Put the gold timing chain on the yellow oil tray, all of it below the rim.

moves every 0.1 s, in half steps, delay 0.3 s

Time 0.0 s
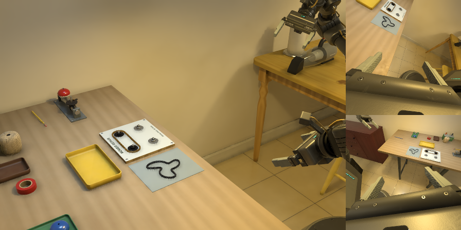C529 R612626624445548432417477551110e678635709 L577649470462560570576477561110e656644410

hold
B503500500
B512500500
B525500500
B538500500
B549500501
B557500501
B563500501
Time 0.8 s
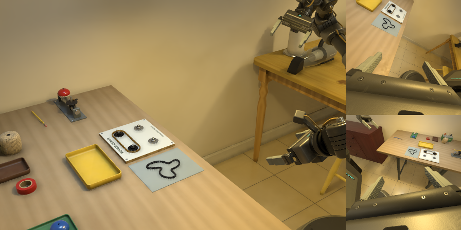C529 R604626627445548432417477551110e670635712 L569649473462560570576477561110e647644413

B567500500
B570500500
B567500500
B563500501
B557500501
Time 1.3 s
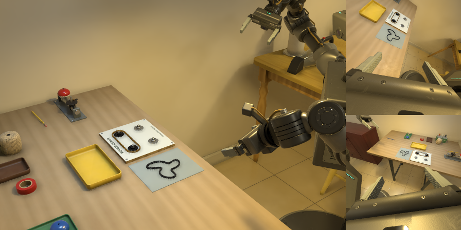C529 R573626638445548432417477551110e639635723 L538649484462560570575477561110e617644423

B547500501
B536500500
B524500500
hold
hold
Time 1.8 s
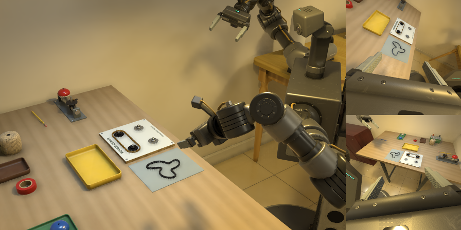C529 R545627647446548431417478550110e614635732 L511649493462561570575476561110e592644432

hold
hold
hold
L481514526497500500500
L466526550496498502500
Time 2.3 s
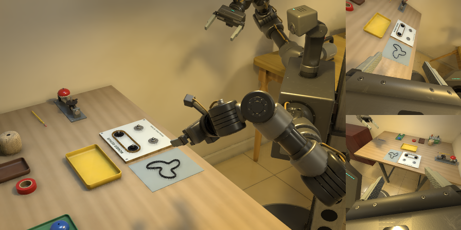C529 R545626647445548431417477550110e611635733 L511649493462560570575477562110e590644433

L449540576493498502500
L441546585492496503487
L441546588492496503500
L444544585492496503474e448460522
L442544583492496503500e464424532
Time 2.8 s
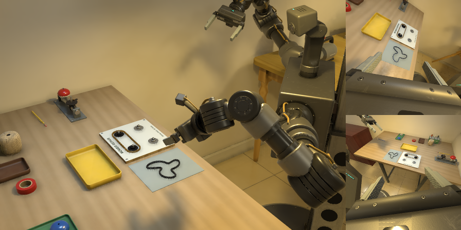C529 R545626648445548431417477550110e611635733 L502655505460563567575480563110e579645434

L438544588490496504487e460408542
L438546591493496504500e443414554
L437546592493498504487e431420564
L437548592493498504500e421424574
L438546591493498504487e414434584
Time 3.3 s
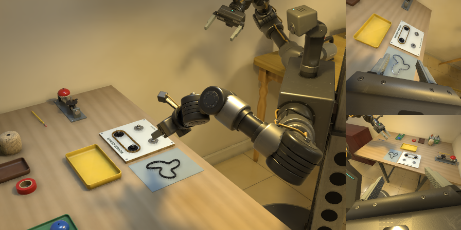C529 R545626648445548431417477550110e611635733 L489666525457567560573486567071e567630442

L438546593492496503500e412442593
L437548592490496504495
L438548593490496504500
L440546589493498504500
L445542583493498504500
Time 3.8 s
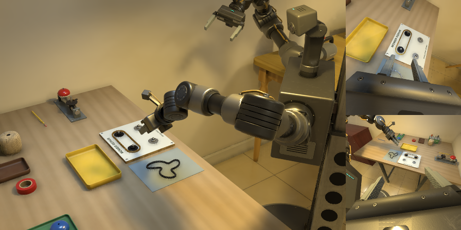C529 R545626648445548431417477551110e611635733 L472679548454571554571494570040e547614463

L451538575494498503500e430508582
L458530562494498503500e441522559
L467524549496498502500e450530541
L478516529497498503500e468520525
L490506516e485510513
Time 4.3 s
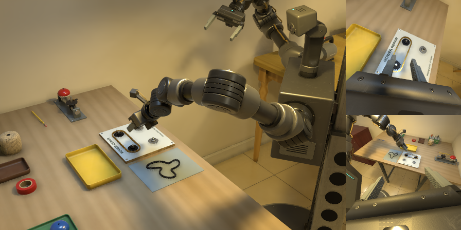C529 R545626648445548431417477551110e611635733 L461687565452573549570498571040e529613483

hold
hold
hold
hold
L496518518
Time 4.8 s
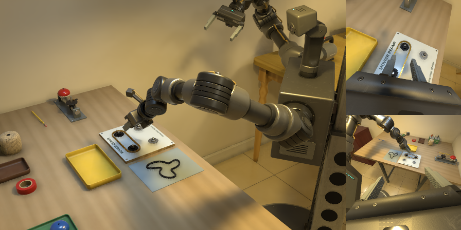C529 R545626648445548431417477550110e611635733 L459689569451573548570500572040e525615487

L495538537e467530523
L494554544e458540529
L497556533
L498550517500502500500
L500544506
L500534500
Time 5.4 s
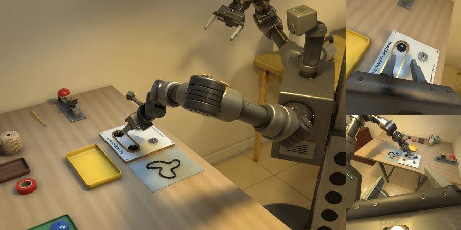C529 R545626648445548431417477550110e611635733 L457698575451573548570500572040e519621492

L501524499
L501514499
L501508499
L500504500
hold
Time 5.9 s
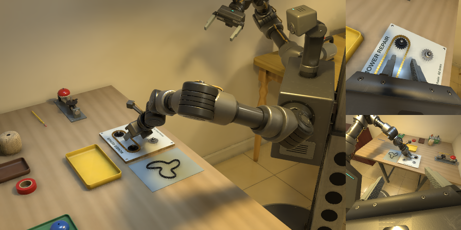C529 R545626648445548431417477550110e611635733 L458705576451573548570500571040e517625493

hold
L500500500500500500461
hold
hold
hold
hold
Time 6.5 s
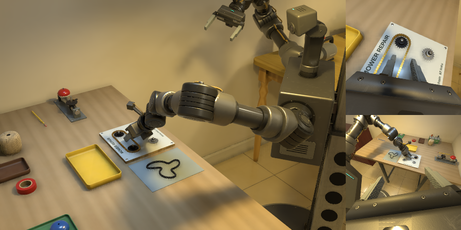C529 R545626648445548431417477550110e611635733 L458706576451573548570500571026e516625493

hold
hold
hold
L500478500
L497456500
L491432495
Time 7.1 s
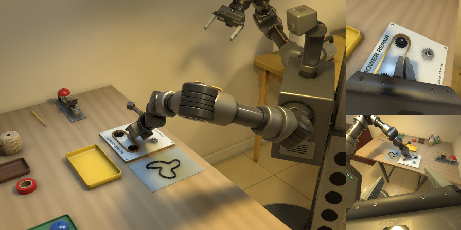C529 R545626648445548431417477550110e611635733 L458706576451573548570500571004e516625493

L483426489
L473422482
L466424478
L464422477e520478491
L468420478500498500500e518478495
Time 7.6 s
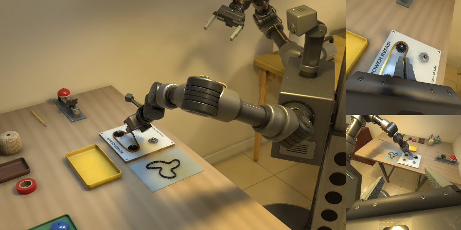C529 R545626648445548431417477550110e611635733 L456694575451573548570500571004e521618492

L471406481500490500500e523470502
L477390484500484503500e521466509
L483380489500478503500e524460515
L487380488500478503500e520462519
L471398470501476501500e515472519
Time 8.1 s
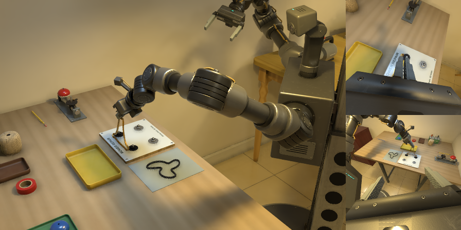C529 R545626647445548431417477550110e611635733 L448674569450573547568500573004e526612491

L449426449501476501500e505486515
L430464428500476500500e495500511
L423494421500478500500
L428510425500480503500
L438510435500484503500
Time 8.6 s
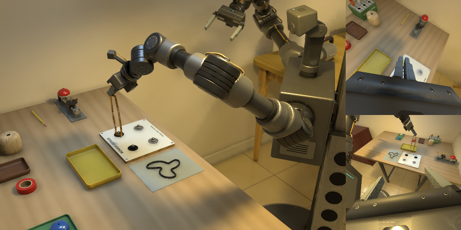C529 R545626648445548431417477550110e611635733 L441651562441572537553500585004e528607495

L451508447500486503500
L459506456500488500500
L467506465500490500500
L472504471500492500500
L484502482
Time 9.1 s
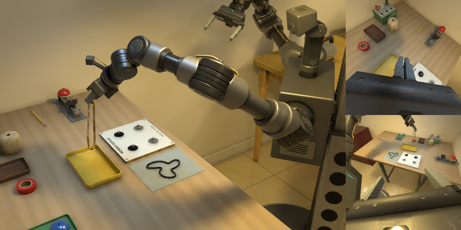C529 R545626648445548431417477550110e611635733 L426652547436571529541500591004e525610496

hold
hold
hold
hold
hold
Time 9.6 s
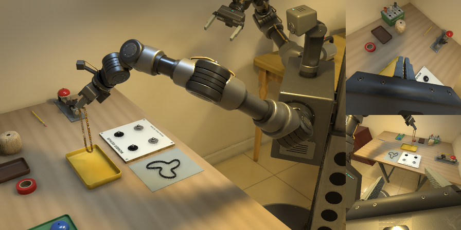C529 R545626648445548431417477550110e611635733 L421653542435571526537500593004e524611497

hold
hold
hold
hold
hold
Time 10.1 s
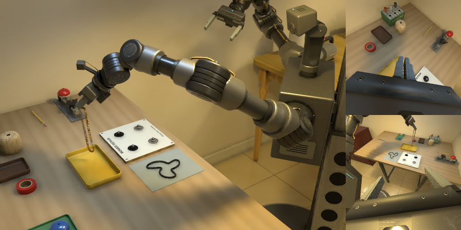C529 R545626648445548431417477550110e611635733 L421653542435571526537500593004e524611497

hold
hold
hold
L500524500
L501550499
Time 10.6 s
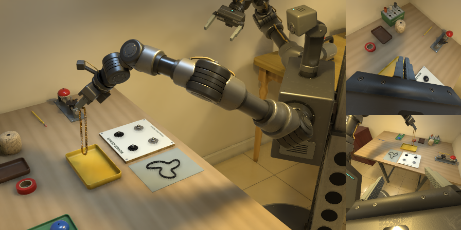C529 R545626648445548431417477550110e611635733 L421653542435571526537500593004e524611497

L504578493
L510590484e492544451
L518592473
L526592461
L530588454
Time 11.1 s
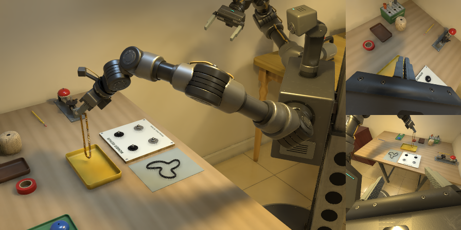C529 R545626648445548431417477550110e611635733 L422665541435571526537500593004e522616492

L532588455
L530588454
L529586455
L527580457
L525574463
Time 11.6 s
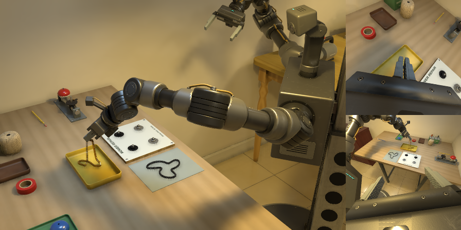C529 R545626648445548431417477550110e611635733 L428684532435571526537500593004e524626477

L519562474e506540467
L512554484
L507534493
L503522497
hold
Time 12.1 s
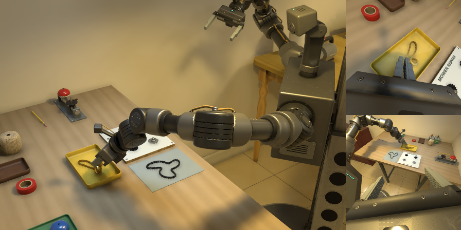C529 R545626648445548431417477550110e611635733 L433702524435571526537500593004e526636468

hold
hold
L499500499500500500521
hold
hold
hold
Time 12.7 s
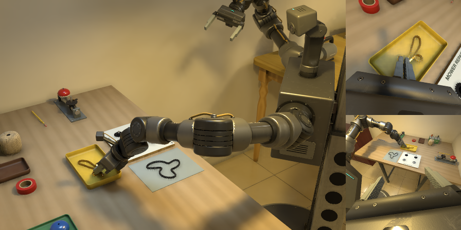C529 R545626648445548431417477550110e611635733 L434706523435571526537500593004e526637468

hold
hold
L503496500
L504476498
L508452497500500500509
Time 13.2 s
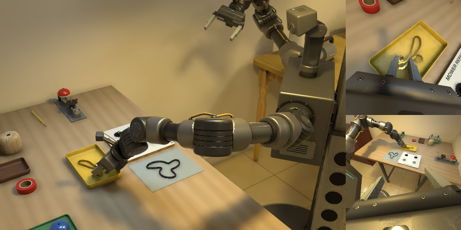C529 R545626648445548431417477550110e611635733 L434706523435571526537500593025e526637468

L517428494
L531418488500500500528
L549416480
L560418475500500500522
L566424474e553488456
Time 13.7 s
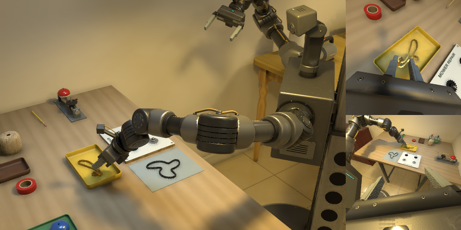C529 R545626648445548431417477550110e611635733 L438692521435571526537500593051e530632466

L563430475
L557440477
L546450481
L529468489
L513486495
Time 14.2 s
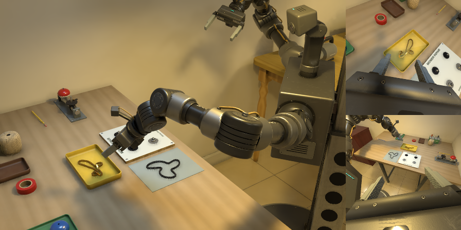C529 R545626648445548431417477550110e611635733 L451677516435571526537500593066e542629456

hold
hold
hold
hold
hold
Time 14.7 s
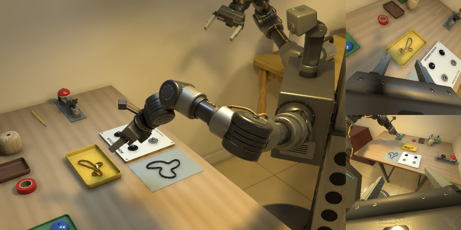C529 R545626648445548431417477550110e611635733 L454673515435571526537500593066e545628455

hold
hold
hold
hold
hold
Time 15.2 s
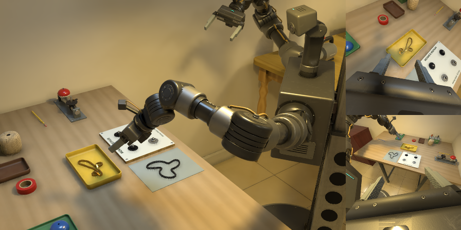C529 R545626648445548431417477550110e611635733 L454673515435571526537500593066e545628455

hold
hold
hold
hold
hold
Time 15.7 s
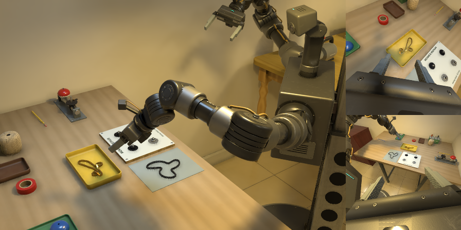C529 R545626648445548431417477550110e611635733 L454673515435571526537500593066e545628455

done
